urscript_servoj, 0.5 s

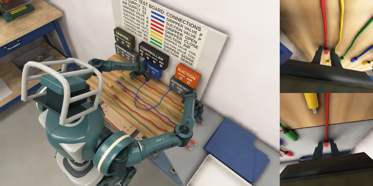R joints 78 30 -93 55 -122 87 -67, 605 -360 15, 6 -50 -87, 99 12 0, 25. L joints 79 12 -97 51 61 -92 123, 605 206 15, 9 50 -86, -99 17 0, 27. Torso joints 405. Base. Camera -78 -468 1105, 44 40 -81, 66 -75 -1
servoj([1.3532, 0.5199, -1.6257, 0.9574, -2.1268, 1.5230, -1.1630]) # right
rq_move(198) # right
servoj([1.3785, 0.2104, -1.6933, 0.8889, 1.0728, -1.6061, 2.1458]) # left
rq_move(193) # left
set_torso([0.405])
set_base([0.000, 0.000, 0.0000])

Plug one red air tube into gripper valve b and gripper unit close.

servoj([1.3529, 0.5220, -1.6212, 0.9559, -2.1216, 1.5218, -1.1593]) # right
rq_move(255) # right
servoj([1.3785, 0.2124, -1.6914, 0.8905, 1.0740, -1.6057, 2.1448]) # left
rq_move(255) # left
set_base([0.000, 0.000, 0.0002])
